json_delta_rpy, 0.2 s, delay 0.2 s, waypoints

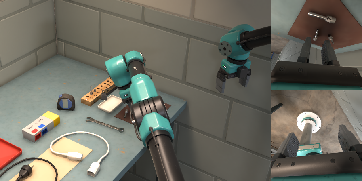R 541 -274 250, 0 0 -100, 0 -100 0, 94. L 804 -22 57, -21 -37 -91, 87 -50 0, 27. Camera -441 638 1047, 74 -39 -55, -44 -90 4

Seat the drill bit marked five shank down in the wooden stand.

{"right": {"position": {"x": 0.5, "y": 0.8, "z": -0.5}}, "left": {"position": {"x": -6.7, "y": -9.6, "z": -24.9}, "rotation": {"roll": 0.1, "pitch": 0.1, "yaw": 0.0}}}
